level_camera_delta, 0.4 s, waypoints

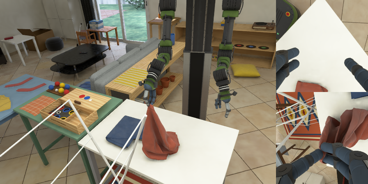R -2 697 1000, -14 91 -40, 54 41 74, 0, tips 0 -6 141, 12 7 144, -12 7 144. L 466 848 1077, 0 100 0, 18 0 -98, 80, tips 0 49 145, 12 -48 146, -12 -48 146. Base. Camera 1852, -5 52 85, 100 9 0

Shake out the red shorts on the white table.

R523454510493501499500t500519489i500484492m500482491 L500500500500500500501i500500500m500500500
